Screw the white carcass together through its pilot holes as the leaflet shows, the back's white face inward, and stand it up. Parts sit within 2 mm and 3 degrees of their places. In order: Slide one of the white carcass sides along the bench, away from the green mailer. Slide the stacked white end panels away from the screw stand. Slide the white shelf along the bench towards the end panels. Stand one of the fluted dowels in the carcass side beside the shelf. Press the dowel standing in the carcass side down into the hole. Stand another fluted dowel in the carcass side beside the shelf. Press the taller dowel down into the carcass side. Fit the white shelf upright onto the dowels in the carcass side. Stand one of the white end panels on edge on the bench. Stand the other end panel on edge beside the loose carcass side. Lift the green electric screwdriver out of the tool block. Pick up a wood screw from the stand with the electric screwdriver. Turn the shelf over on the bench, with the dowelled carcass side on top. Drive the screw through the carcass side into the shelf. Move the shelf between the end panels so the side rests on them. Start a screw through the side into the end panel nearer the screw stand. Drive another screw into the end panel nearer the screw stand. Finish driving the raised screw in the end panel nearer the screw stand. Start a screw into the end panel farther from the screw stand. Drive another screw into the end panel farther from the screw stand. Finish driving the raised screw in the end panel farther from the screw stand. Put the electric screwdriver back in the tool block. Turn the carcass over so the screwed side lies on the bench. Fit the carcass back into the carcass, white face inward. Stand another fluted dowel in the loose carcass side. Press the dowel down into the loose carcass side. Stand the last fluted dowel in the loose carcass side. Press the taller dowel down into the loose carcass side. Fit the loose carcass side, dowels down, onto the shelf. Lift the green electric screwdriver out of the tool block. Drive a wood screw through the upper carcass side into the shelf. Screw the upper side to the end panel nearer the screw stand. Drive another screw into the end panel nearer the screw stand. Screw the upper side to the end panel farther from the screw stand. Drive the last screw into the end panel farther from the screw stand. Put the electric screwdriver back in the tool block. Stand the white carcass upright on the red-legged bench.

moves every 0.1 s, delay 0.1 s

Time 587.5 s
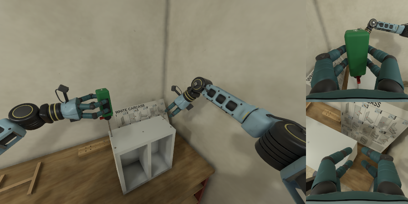C527 R527583390449579534555500583020t518482631i519518631m481518631r481481631e580553300 L454552355589502546546502411035t519524629i519473631m481474631r481525631e381574261 E499527

L500510501
L500510501
L500510501
L500510501
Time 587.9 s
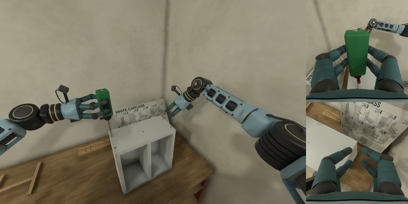C527 R527583390449579534555500583020t518482631i519518631m481518631r481481631e580553300 L454553355589502546546502411035t519524629i519473631m481474631r481525631e381574260 E499527

L500510501
L500511501
hold
hold
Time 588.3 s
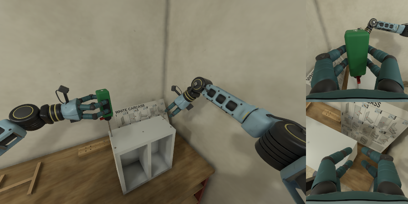C527 R527583390449579534555500583020t518482631i519518631m481518631r481481631e580553300 L454553355589502546546502411035t519524629i519473631m481474631r481525631e381574260 E499527

L500511501
hold
hold
L500511501
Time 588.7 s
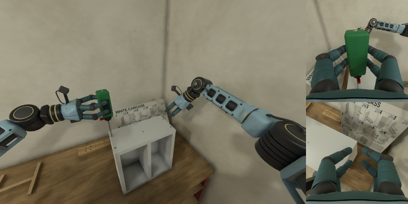C527 R527583390449579534555500583020t518482631i519518631m481518631r481481631e580553300 L453553355589502546546502411035t519524629i519473631m481474631r481525631e381574260 E499527

hold
L500511501
hold
L500511501
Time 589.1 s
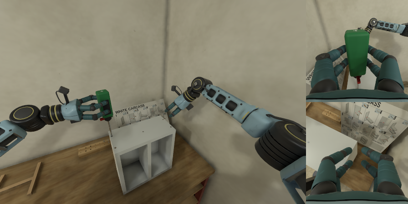C527 R527583390449579534555500583020t518482631i519518631m481518631r481481631e580553300 L453554355589502546546502411035t519524629i519473631m481474631r481525631e381574260 E499527

L500511501
L500511501
L500511501
L500512501
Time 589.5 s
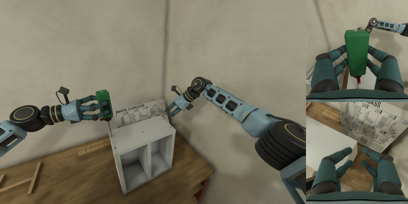C526 R527583390449579534555500583020t518482631i519518631m481518631r481481631e580553300 L453554355589502546546502411035t519524629i519473631m481474631r481525631e381574260 E499527

hold
hold
L500512501
hold
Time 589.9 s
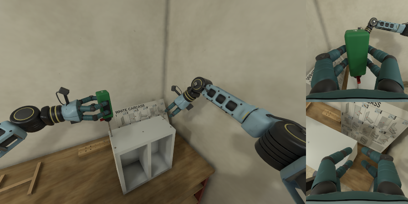C526 R527583390449579534555500583020t518482631i519518631m481518631r481481631e580553301 L453554355589502546546502411035t519524629i519473631m481474631r481525631e381574260 E499527

L500512501
Le503509502
L500512501
hold
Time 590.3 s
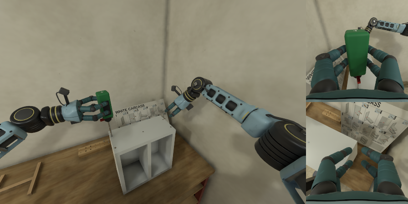C526 R527583390449579534555500583020t518482631i519518631m481518631r481481631e580553301 L453554355589502546546502411035t519524629i519473631m481474631r481525631e381575260 E499527

L500512501
L500513501
hold
hold
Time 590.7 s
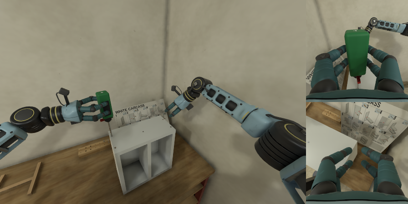C526 R527583390449579534555500583020t518482631i519518631m481518631r481481631e580553301 L453555355588502547547502412035t520524629i519473631m481474631r481525631e381576260 E499527

hold
hold
hold
hold
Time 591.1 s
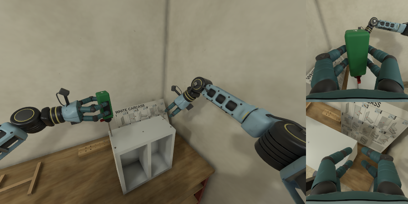C526 R527583390449579534555500583020t518482631i519518631m481518631r481481631e580553301 L453555355588502547547502412035t520524630i519473631m481474631r481525631e381576260 E499527

L501511501
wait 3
L501507500
L501502499
L501496497
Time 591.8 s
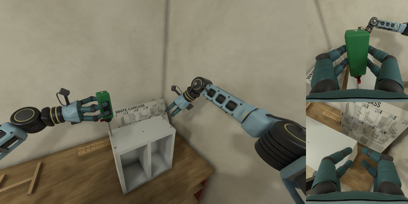C526 R527583390449579534555500583020t518482631i519518631m481518631r481481631e580553301 L453555355588502547547502412035t520524630i519473631m481474631r481525631e381576260 E499527

L501488496
L501480496
L501472495
L502472494
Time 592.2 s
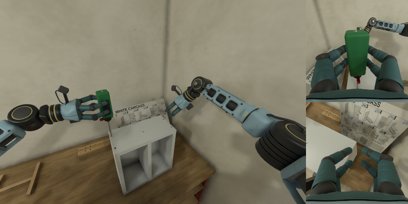C527 R527583389449579534555500583020t518482631i519518631m481518631r481481631e581552298 L454553353589504546546501411034t519524629i519473631m481474631r481525631e381575258 E499527

L502475495
L502481497
L501486499
L501491499
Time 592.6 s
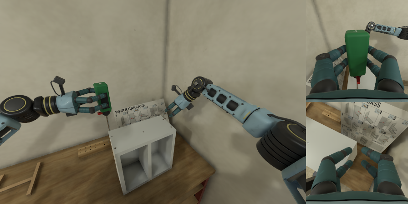C527 R527583389449579534555500583020t518482631i519518631m481518631r481481631e582552299 L454545352589504545545502411034t519524629i519473631m481474631r481525631e382573261 E499527

hold
hold
hold
hold
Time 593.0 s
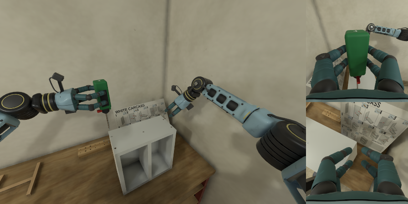C527 R527583389449579534555500583020t518482631i519518631m481518631r481481631e582552299 L454543352589504545545502411034t519524629i519473631m481474631r481525631e382572261 E499527

hold
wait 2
L496502505500497500500
L490507513500493500500
L482514525500487500500
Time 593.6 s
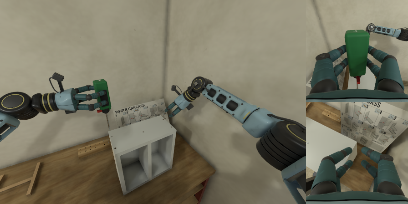C527 R527583389449579534555500583020t518482631i519518631m481518631r481481631e582553299 L454543353589504545545502411034t519524629i519473631m481474631r481525631e382572261 E499527

L475521535501482500500
L470530544501478500500
L466538550501474500500
L465547554500472500500
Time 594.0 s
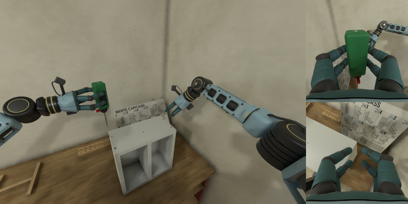C527 R527583389449579534555500583020t518482631i519518631m481518631r481481631e582553299 L447549363581503559559502419034t519524629i519473631m481474631r481525631e382573261 E499527

L465554554500471500500e507510509
L468560553500471501500
L471564550500472501500
L474568547500474501500
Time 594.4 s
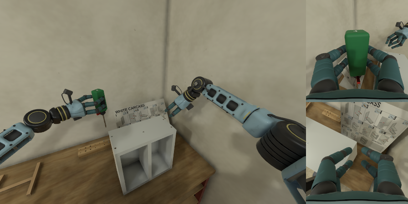C527 R527583389449579534555500583020t518482631i519518631m481518631r481481631e582553299 L436564381560503580580502440034t519524629i519473631m481474631r481525631e384577263 E499527

L478569544501477500500
L481569541501481500500
L483567537501485500500
L486562530500490500500
